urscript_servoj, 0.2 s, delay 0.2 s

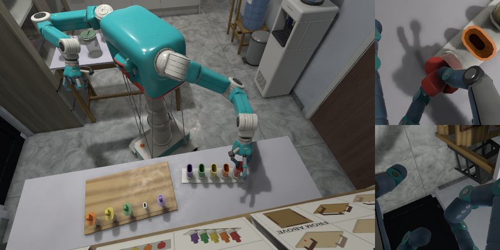R joints 78 51 -67 135 66 -85 97, 381 -110 993, 39 18 -90, 92 1 39, 57, tips 0 -50 123, 19 0 91, 0 20 123, -19 0 91. L joints -49 29 71 116 -119 87 -86, 20 706 913, 27 32 -91, 75 -66 -1, 5, tips 0 8 122, 77 0 121, 0 -10 122, -81 0 120. Torso joints 451. Base. Camera 433 824 1732, -38 -43 -82, -75 66 0
servoj([1.3568, 0.8935, -1.1677, 2.3542, 1.1493, -1.4795, 1.6898]) # right
rq_move(140) # right
set_thumb([0.000, -0.050, 0.123]) # right
set_index([0.019, 0.000, 0.091]) # right
set_middle([0.000, 0.020, 0.123]) # right
set_ring([-0.019, 0.000, 0.091]) # right
servoj([-0.8532, 0.5067, 1.2323, 2.0313, -2.0772, 1.5219, -1.5058]) # left
rq_move(245) # left
set_thumb([0.000, 0.008, 0.122]) # left
set_index([0.077, 0.000, 0.121]) # left
set_middle([0.000, -0.010, 0.122]) # left
set_ring([-0.081, 0.000, 0.120]) # left
set_torso([0.451])
set_base([0.000, 0.000, 0.0000])

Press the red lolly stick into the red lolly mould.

servoj([1.3571, 0.8922, -1.1680, 2.3523, 1.1495, -1.4794, 1.6890]) # right
servoj([-0.8430, 0.4901, 1.2049, 2.0205, -2.1005, 1.4964, -1.5175]) # left
rq_move(255) # left
set_thumb([0.000, -0.018, 0.100]) # left
set_index([0.076, 0.000, 0.122]) # left
set_middle([0.000, 0.027, 0.088]) # left
set_ring([-0.085, 0.000, 0.117]) # left
set_base([0.000, 0.000, -0.0001])
